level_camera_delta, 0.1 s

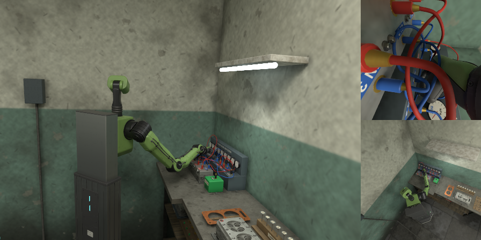R 311 592 1818, 85 52 7, 0 -15 99, 0, tips 14 38 105, 18 60 109, 7 45 62, -10 43 55. Base. Camera 1513, 1 16 99, 100 -5 0

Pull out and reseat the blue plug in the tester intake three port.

R503517499500500502500t508525482i507471478m500500501r500500500 B500500500
